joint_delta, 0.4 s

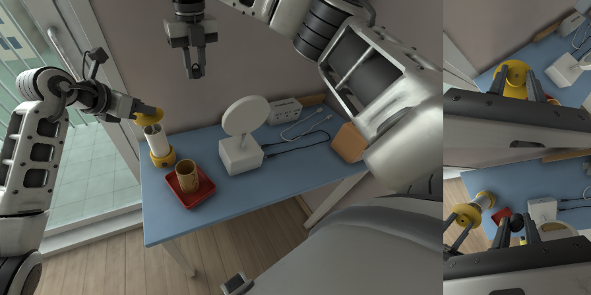R joints 96 31 -78 64 -92 105 -141, 557 -222 293, 0 0 -100, -11 -99 0, 24. L joints 49 0 -30 82 -136 77 -19, 568 -70 226, 38 -65 -65, -86 -51 0, 34. Torso joints 404. Base. Head -30 47. Camera 108 -40 516, 58 -34 -74, -50 -86 0

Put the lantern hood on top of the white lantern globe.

R500500500500500500500476 L483505494495498479489490 B500500500
